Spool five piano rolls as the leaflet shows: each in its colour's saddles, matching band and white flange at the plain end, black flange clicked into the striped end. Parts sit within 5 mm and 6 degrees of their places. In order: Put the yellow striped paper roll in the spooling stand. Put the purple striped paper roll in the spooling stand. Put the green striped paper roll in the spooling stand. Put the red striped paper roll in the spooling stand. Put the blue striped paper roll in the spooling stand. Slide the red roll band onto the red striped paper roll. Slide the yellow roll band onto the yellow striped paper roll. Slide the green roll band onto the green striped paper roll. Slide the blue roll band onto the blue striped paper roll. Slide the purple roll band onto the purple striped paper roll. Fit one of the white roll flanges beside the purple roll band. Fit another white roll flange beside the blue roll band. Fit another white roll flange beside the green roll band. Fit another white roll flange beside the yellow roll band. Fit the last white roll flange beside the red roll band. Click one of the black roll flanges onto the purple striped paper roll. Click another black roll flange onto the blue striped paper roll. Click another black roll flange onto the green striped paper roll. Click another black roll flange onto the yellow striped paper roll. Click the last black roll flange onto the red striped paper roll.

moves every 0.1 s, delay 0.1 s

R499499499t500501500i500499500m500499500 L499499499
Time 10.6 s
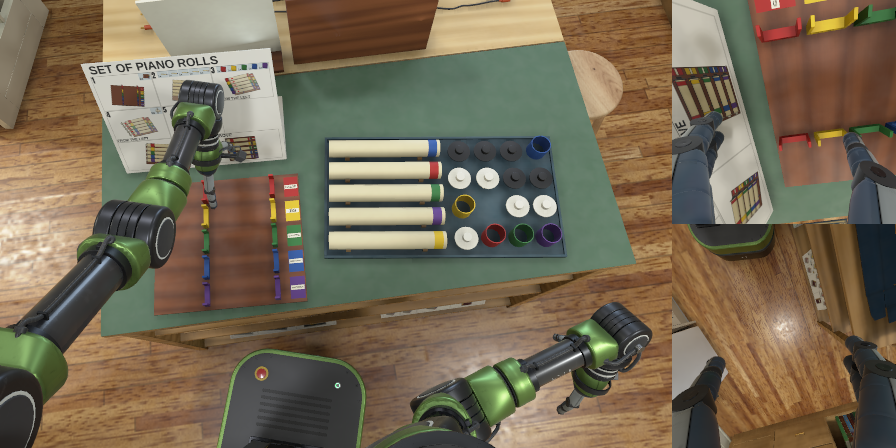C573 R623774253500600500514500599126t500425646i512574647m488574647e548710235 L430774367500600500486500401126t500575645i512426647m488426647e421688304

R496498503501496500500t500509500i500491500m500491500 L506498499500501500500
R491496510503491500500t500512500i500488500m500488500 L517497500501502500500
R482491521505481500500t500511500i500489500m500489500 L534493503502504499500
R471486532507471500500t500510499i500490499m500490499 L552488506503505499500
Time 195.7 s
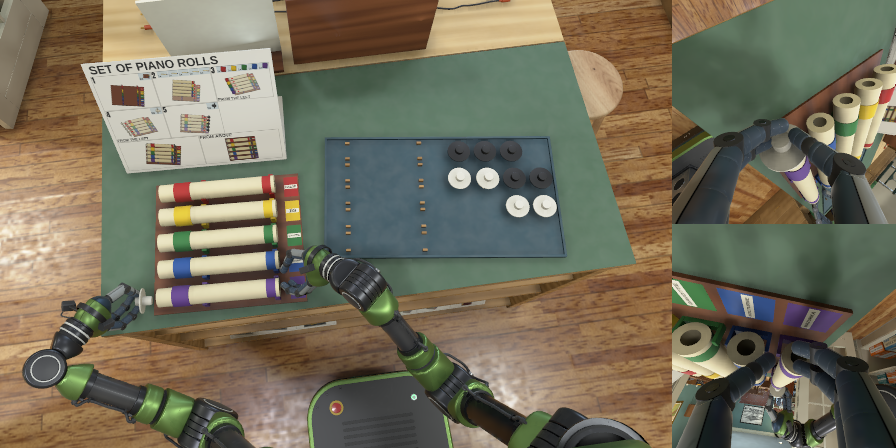C573 R473785307433574493531519407018t500482645i512517647m488517647e569791242 L384783293530584545530447579008t500513646i512496645m488481646e435781224

L506504502
hold
hold
L502499499
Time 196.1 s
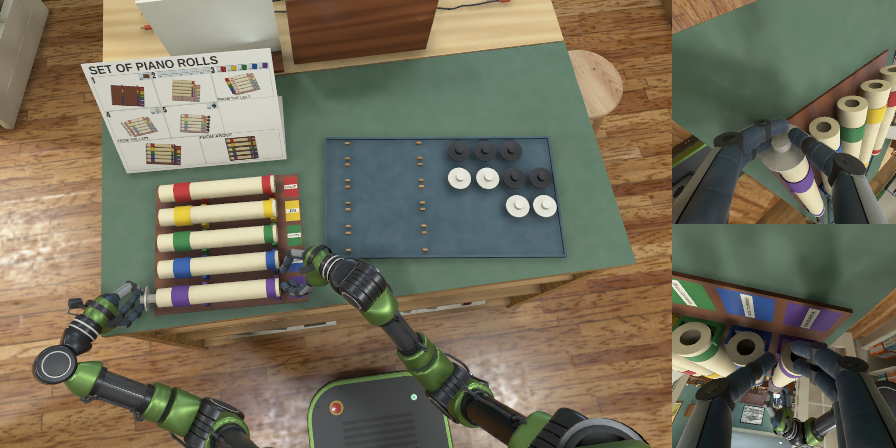C573 R473785307433574493531519407018t500482645i512517647m488517647e569791242 L386786294527585545531448580008t500513646i512496645m488481646e437783224

hold
Lt500494498m500507498
hold
L503499499
L504499499
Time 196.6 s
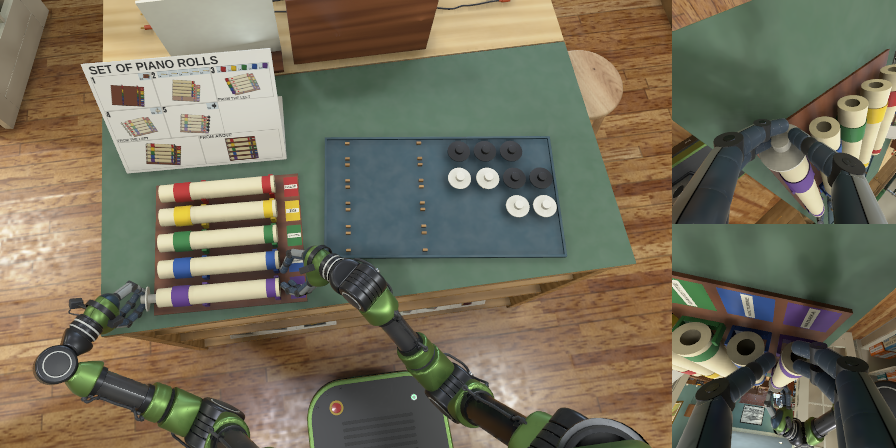C573 R473785307433574493531519407018t500482645i512517647m488517647e569791242 L386786294527585545531448580007t500513646i512496645m488481647e438783224

L505499499
L506499499
L506499499
L505499500
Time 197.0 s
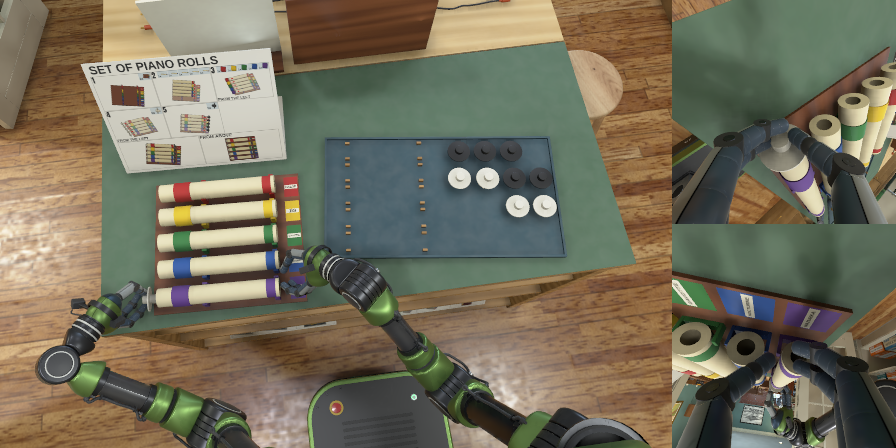C573 R473785307433574493531519407018t500482645i512517647m488517647e569791242 L387786294527585545531448580007t500513646i512496645m488481647e439784223

L504499500500500498500
L503500500500500497500
L503500499501500496500
L502500499501500496500
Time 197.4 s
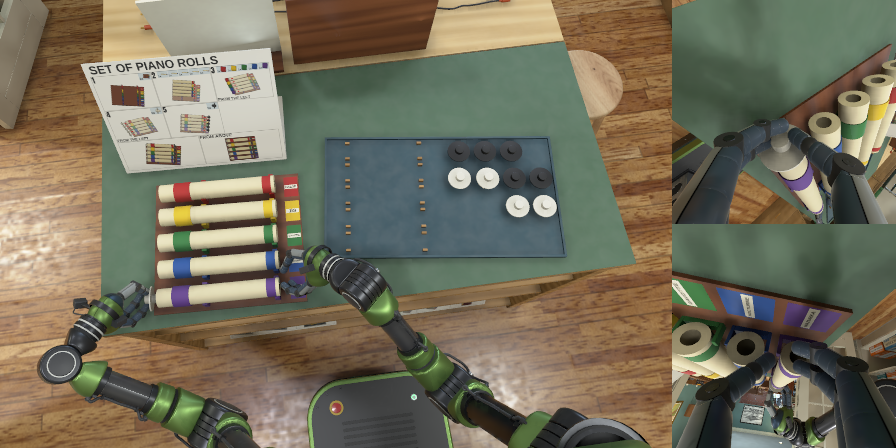C573 R473785307433574493531519407018t500482645i512517647m488517647e569791242 L388786294529585545530448580007t500513646i512496645m488481647e439784223

L502500499
L502500499500500497500
L502500499500500497500
L502500499500500496500
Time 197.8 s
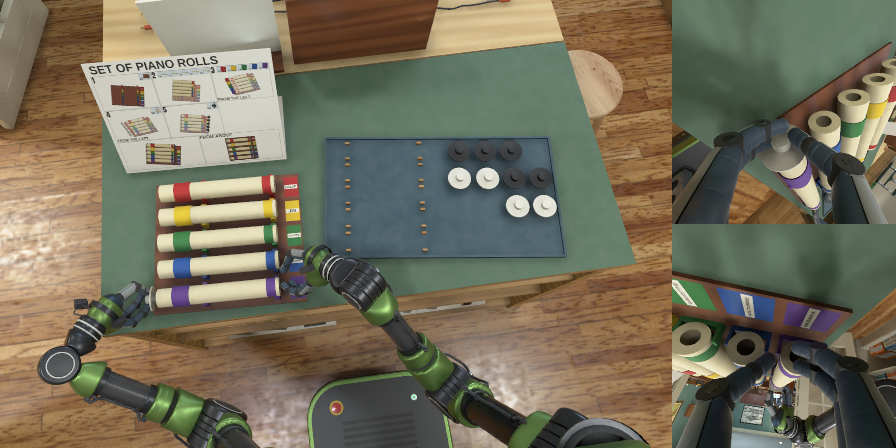C573 R473785307433574493531519407018t500482645i512517647m488517647e569791242 L389787294532583545528446579007t500513646i512496645m488481647e439784223

L503500500501500496500
L503500500501500496500
L504501500501500496500
L504501499501500496500
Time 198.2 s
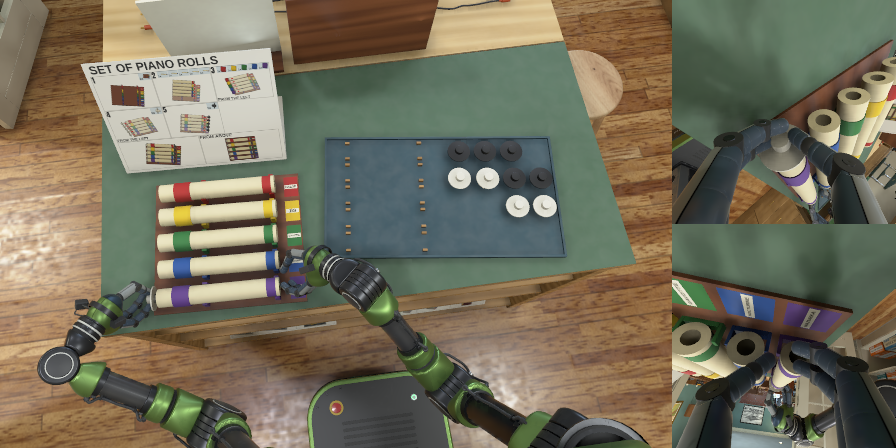C573 R473785307433574493531519407018t500482645i512517647m488517647e569791242 L389787294536581546526444579007t500513646i512496645m488481647e438784223

L504501499500500496500
L505500499500500497500
L505500500
L506499500
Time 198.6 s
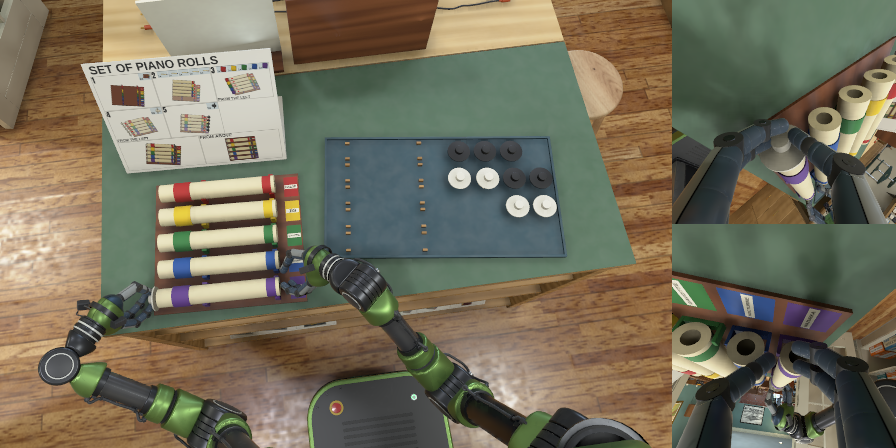C573 R473785307433574493531519407018t500482645i512517647m488517647e569791242 L390787294539580546523443579007t500513646i512496645m488481647e439784223

L506499500
L506499500
hold
hold
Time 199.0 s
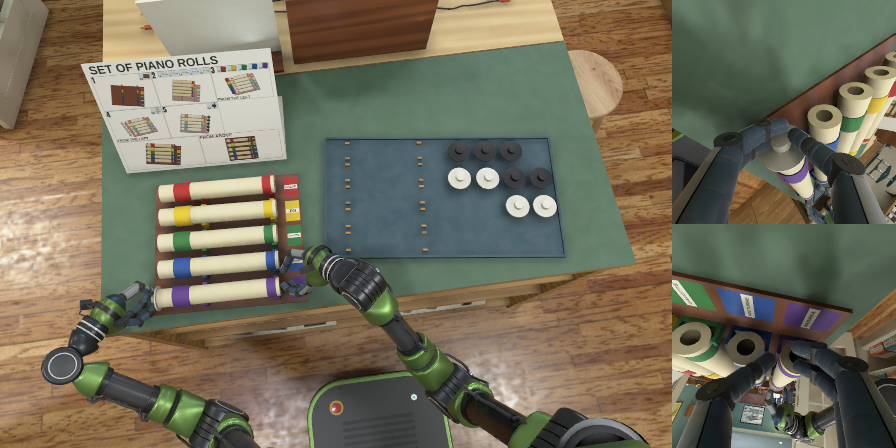C573 R473785307433574493531519407018t500482645i512517647m488517647e569791242 L392787294540580546523443579007t500513646i512496645m488481647e440784223

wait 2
Lt500496498m500506498
Lt500499499m500502499
Lt500501500i500499500m500499500
Lt500503500i500497500m500498500
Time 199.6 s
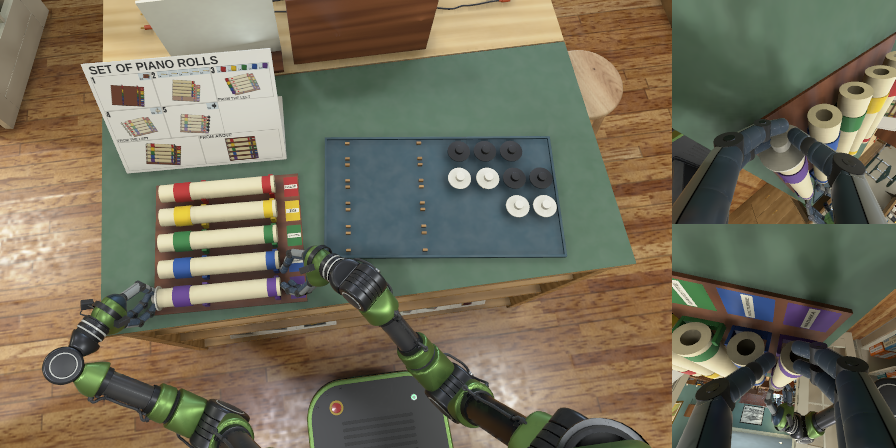C573 R473785307433574493531519407018t500482645i512517647m488517647e569791242 L392788294540579546523443579008t500513645i512496645m488480647e440785223

Lt500504500i500496500m500497500
Lt500505500i500495500m500496500
Lt500511501i500486502m500493500
Lt500512501i500486502m500496500
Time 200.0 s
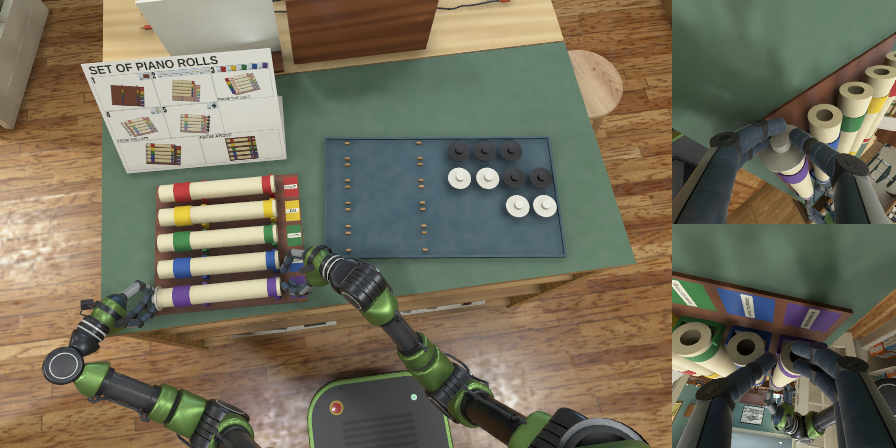C573 R473785307433574493531519407018t500482645i512517647m488517647e569791242 L392788294540580546523443579013t500515645i512493645m488477647e440785223

Lt500511501m500501500
Rm500499500 Lt500509500m500505499
R501499500 L501497499i500497500m500505500
R507494500m500498500 L495491499
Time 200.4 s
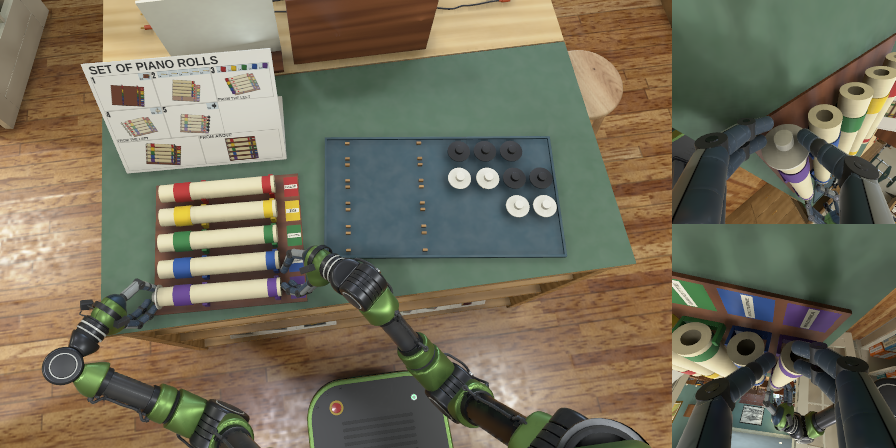C573 R473785307433574493531519407018t500482645i512517647m488518647e569791242 L392788294539580546523443579029t500524645i512480647m488475647e440784223

R515485502 L489482499
R524470508500502500500m500499500 L491465503501502500500t500499501
R531458517500504500500 L501451510501505500500t500496500
R544461531500509501500 L522454525501511502500t500495500
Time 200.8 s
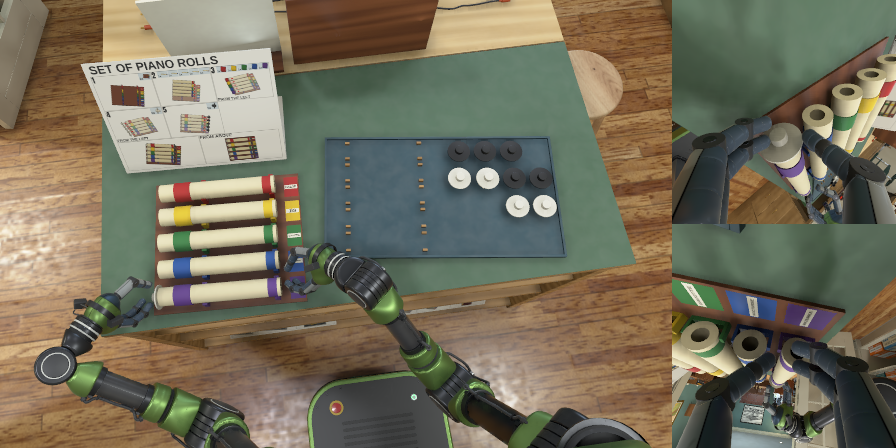C573 R476781308433574494530519407017t500482645i512517647m488516647e569791243 L389783294540579546523443579033t500528645i512478647m488478647e436782224

R556473542500512501500m500501500 L543465540501516504500t500496500
R566485549500515501500 L560477550501520505500
R572490551500516501500 L569483552502522505500
R575492549500517501500 L573486550502522504500
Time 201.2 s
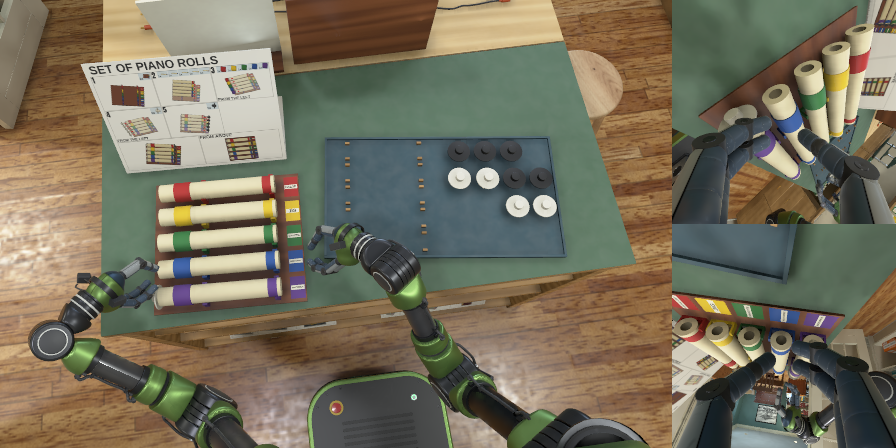C573 R492771320432574501519519404017t500482645i512517647m488516647e571790249 L399771305544580541536443574028t500523645i512478647m488478647e434778232

R577493546500518500500 L576488547503522504500
R578494542500518500500 L578489543503522505500
R580495539500518500500 L580489540503521505500
R582495537500518501500 L582490537504521505500
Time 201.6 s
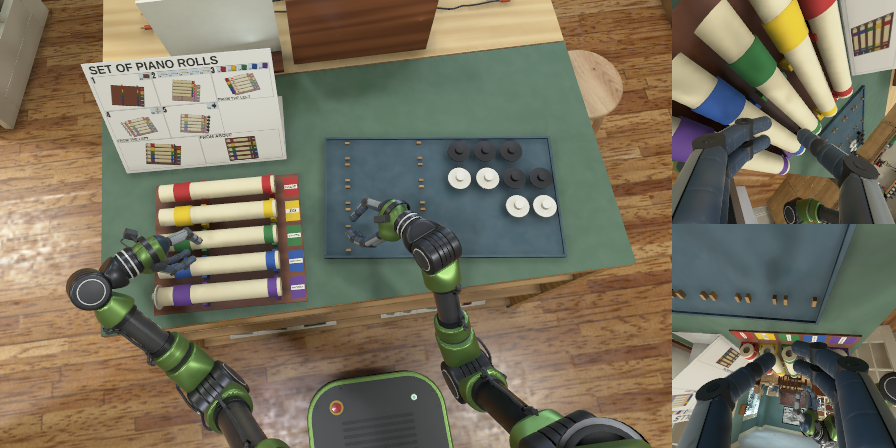C573 R519769337433573515498519402018t500482645i512517647m488517647e580790253 L426767322548582530558444559028t500523646i512478647m488478647e442777246

R583496534500519501500 L584491534504520505500
R584496531500519500500 L585492531504519505500
R585496528501519500500 L586493528505519505500
R586495525501519500500 L587494524505518505500
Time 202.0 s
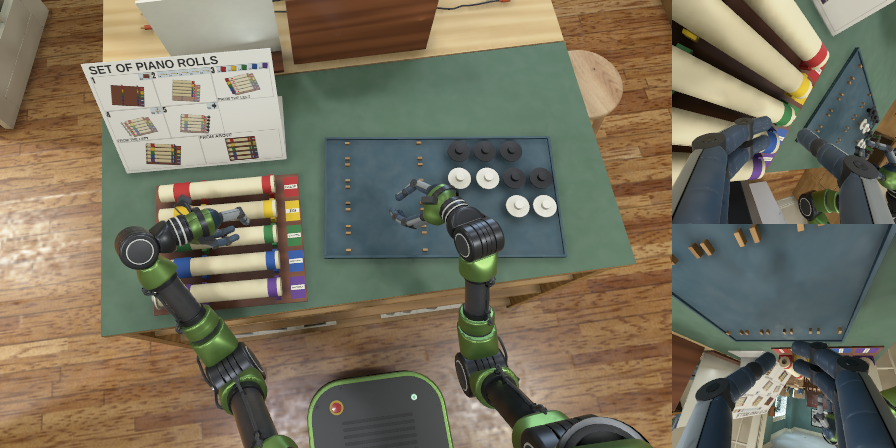C573 R545768349437572528479519404018t500482645i512517647m488517647e587790254 L452764333549584522573446543028t500523646i512478647m488478647e452776255

R587495523502519500500 L588494522506518505500
R587495520502519500500 L589495519506517505500
R588495518502518500500 L589495517507516505500
R588494516502518500500 L589496514508515505500
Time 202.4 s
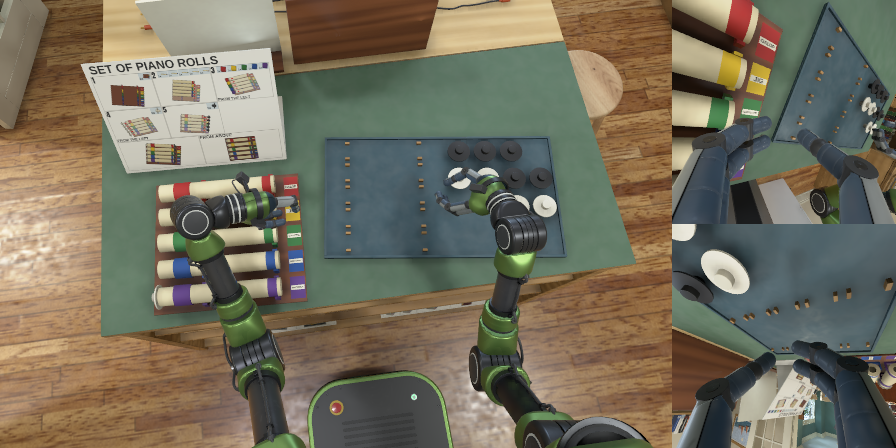C573 R569766356443572540462520410018t500482645i512517647m488517647e593790255 L476763340548586518582449527028t500523646i512478647m488478647e461775260

R588493515502518500500 L589497513509515506500
R588493514502518499500 L589499511510514506500
R588493513502518499500 L590499509511514506500
R588493512502517499500 L590500508512513506500
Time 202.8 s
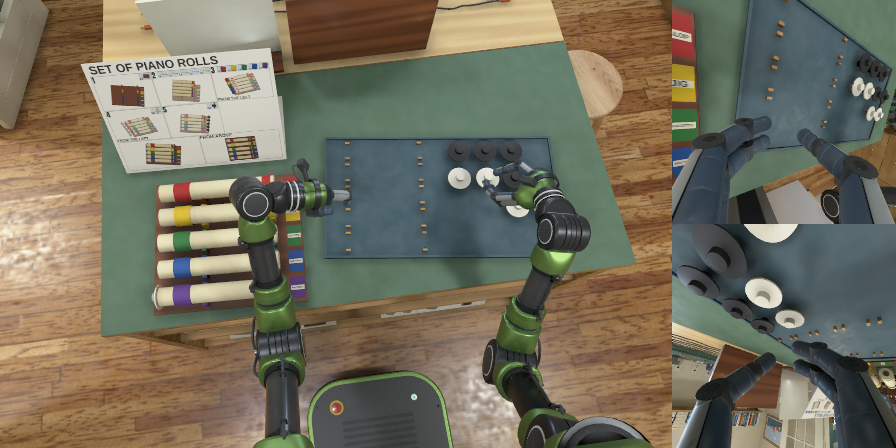C573 R601764362453570553443521421018t500482645i512517647m488517647e603788258 L508763345545588518588454506028t500523646i512478647m488478647e477774266

R588492511502517499500 L590500507513512506500
R588493510501517500500 L589500507515512506500
R586493509501516500500 L589501506516512506500
R579493507500515500500 L589501506518511507500
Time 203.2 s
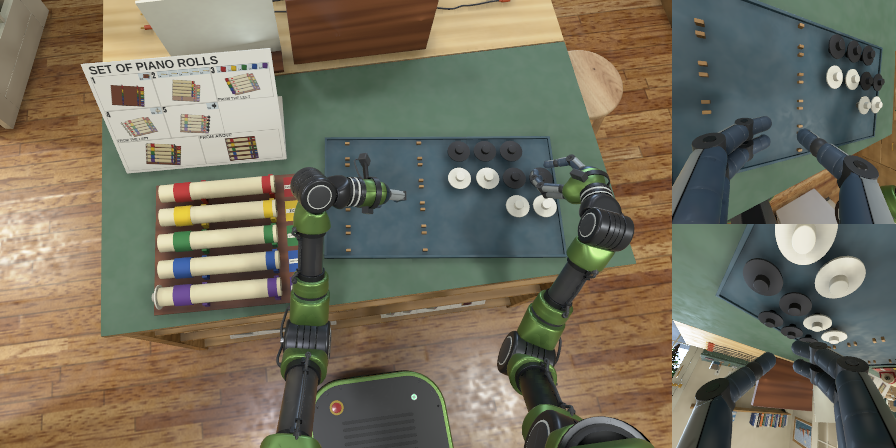C573 R625763366462570561431523431018t500482645i512517647m488517647e610786261 L533763348542588523591460489028t500523646i512478647m488478647e488772268

R569494505500513500500 L589501505520511507500
R553494503500510500500 L589501505522512507500
R538495501500507500500 L588501505524512507500
R521497500 L588501505525513507500
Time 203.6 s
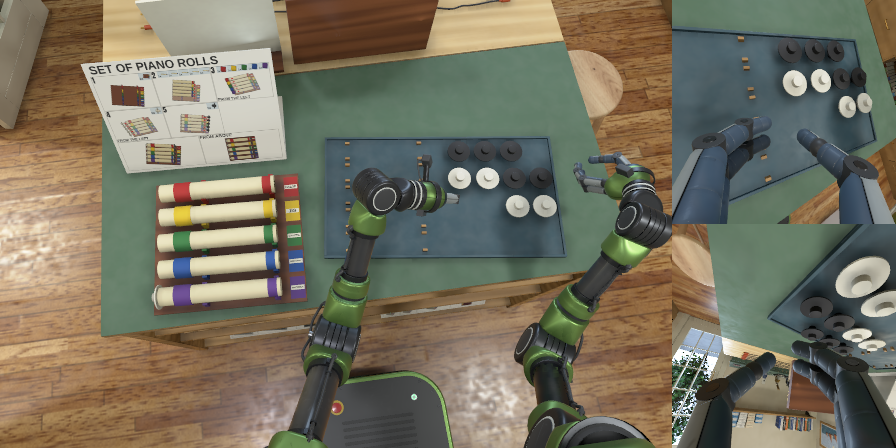C573 R649761369471570566422522442018t500482645i512517647m488517647e618781264 L562764351538585536591471471028t500523646i512478647m488478647e503770268

L588501504526513508500
R503499499 L588502502527514508500
L588504501528515508500
L587506499529517507500
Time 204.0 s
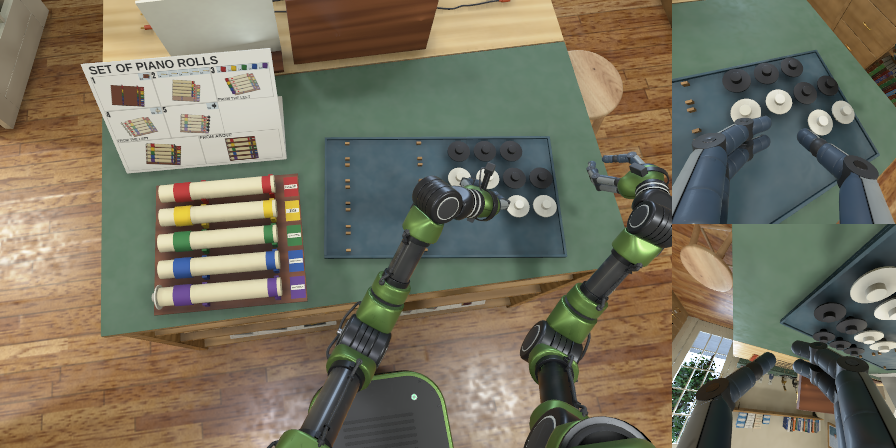C573 R655761369473570566420522444018t500482645i512517647m488517647e620780265 L590764353538576552587490452028t500523646i512478647m488478647e517765266

L585509498529518507500
L578512496527517506500
L567514495523515505500
L550514494518512504500
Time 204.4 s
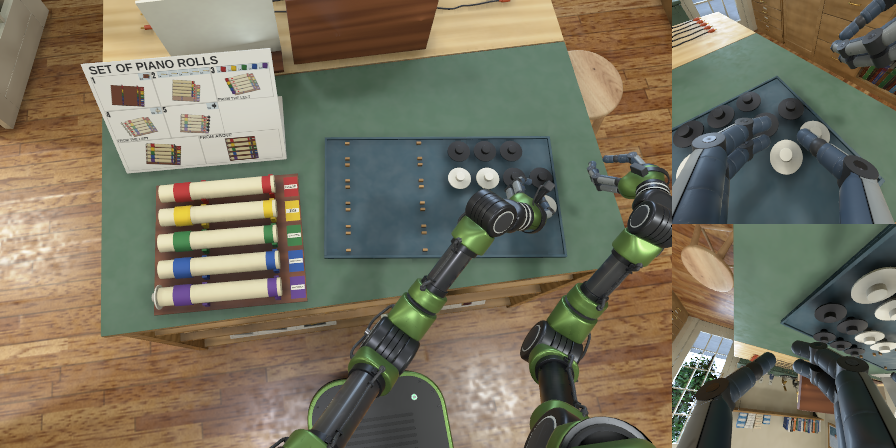C573 R655761369473570567420522444018t500482645i512517647m488517647e620780265 L618767354543561566577514437028t500523646i512478647m488478647e530759264

L534511495512509503500
L518507497507506502500
hold
L502501499
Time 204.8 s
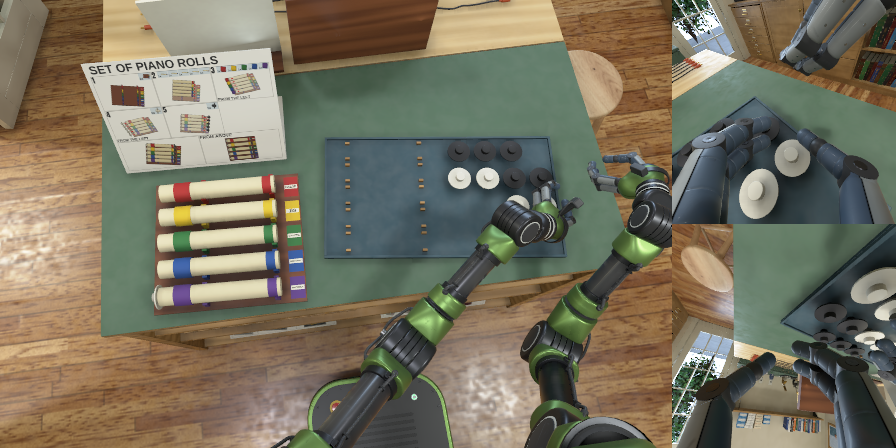C573 R655761369473570567420522444018t500482645i512517647m488517647e620780265 L632770352548552570568527432028t500523646i512478647m488478647e536755262

hold
hold
hold
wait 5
R497498499 L497499498
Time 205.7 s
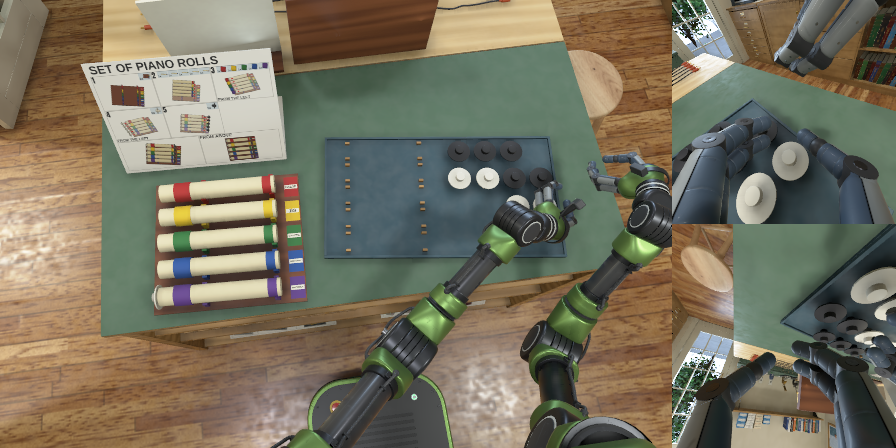C573 R655761369473570567420522444018t500482645i512517647m488517647e620780265 L633771352549552570567528432028t500523646i512478647m488478647e536754263

hold
hold
hold
R499498498
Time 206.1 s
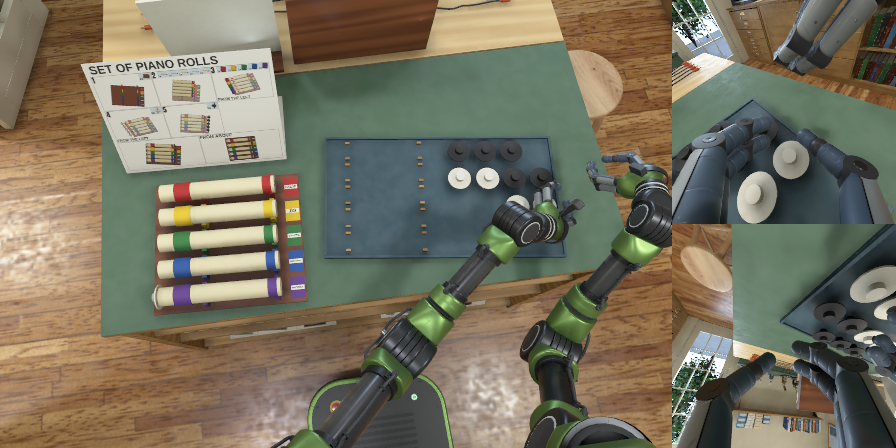C573 R654761369473570567420522444018t500482645i512517647m488517647e620780265 L632771352549552570567528432028t500523646i512478647m488478647e536755262

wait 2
L499510500501500499500
R499499499 L499522501
L499533501
L499535500
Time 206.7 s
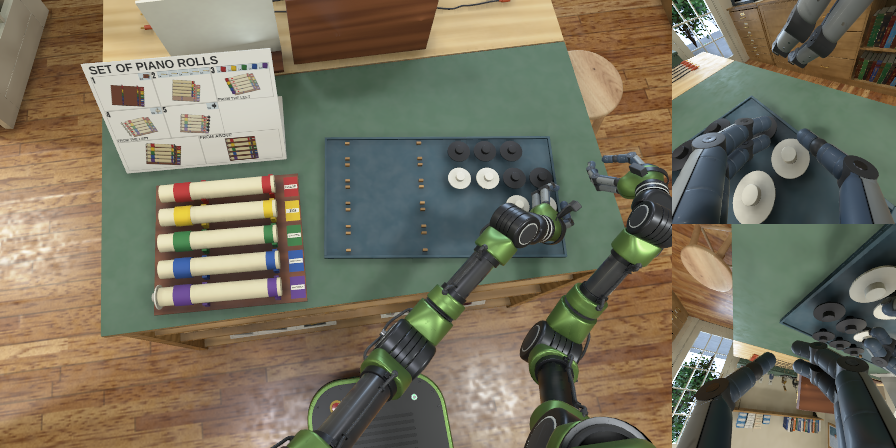C573 R654760369473570567420522444018t500482645i512517647m488517647e620780265 L632775353549551570568528432028t500523646i512478647m488478647e535755262

L499531499
L499524498t500496500i500504500m500505500
L499515498t500495500i500505500m500506500
Lt500495500
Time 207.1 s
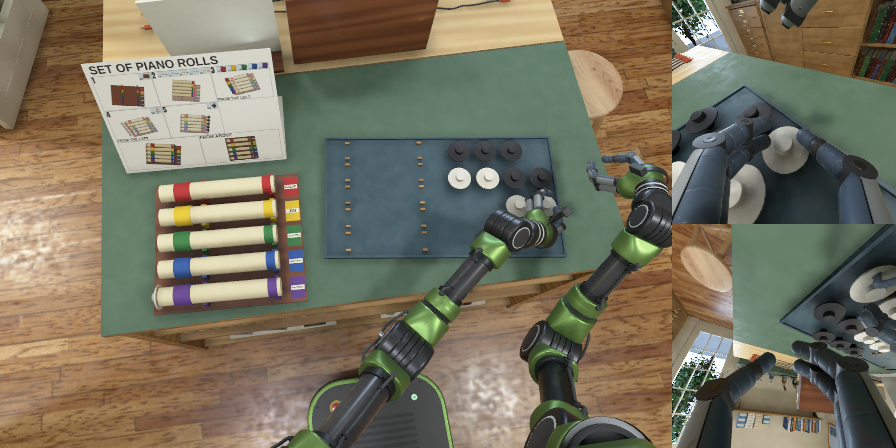C573 R654761369473570567420522444018t500482645i512517647m488517647e620780265 L632785353550551570568528432022t500520646i512481647m488481647e534757261

Lt500495500i500505500m500506500
Lt500495500i500505500m500506500
Lt500495500i500505500m500501499
Lt500500499i500505500m500501499
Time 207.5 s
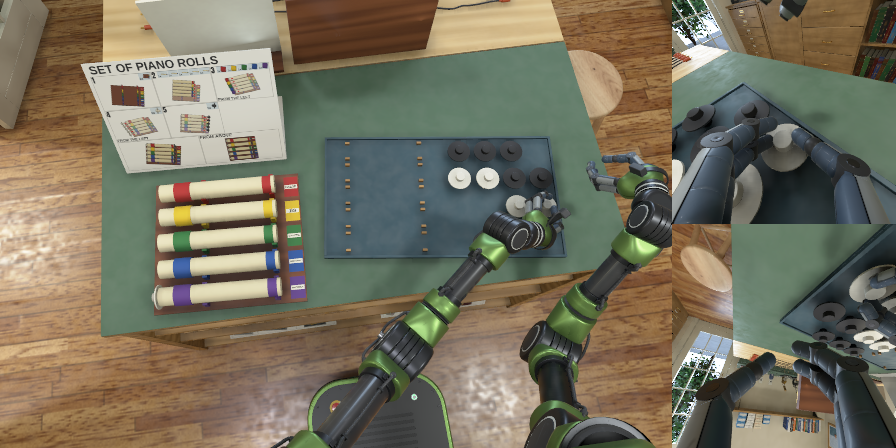C573 R654760369473570567420522444018t500482645i512517647m488517647e620780265 L632786353550551570568528432015t500517646i512485647m488483648e534757261

Lt500501499i500505500
L498500499500499500500i500505500
Li500505500
Li500505500
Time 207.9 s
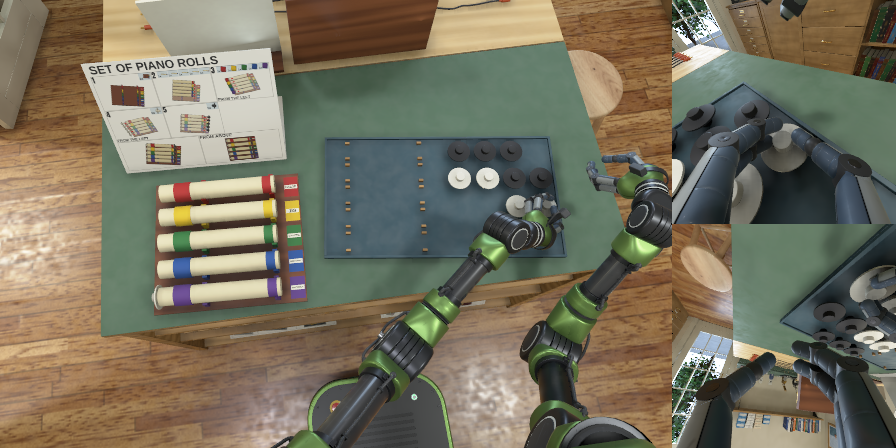C573 R654761369473570567420522444018t500482645i512517647m488517647e620780265 L632786353549551571568528432013t500517645i512491647m488482647e534757261

Lt500499500i500501499m500503499
Lt500494498i500503498m500507498
Lt500490496i500506496m500511496
L499498499t500488496i500507497m500512496
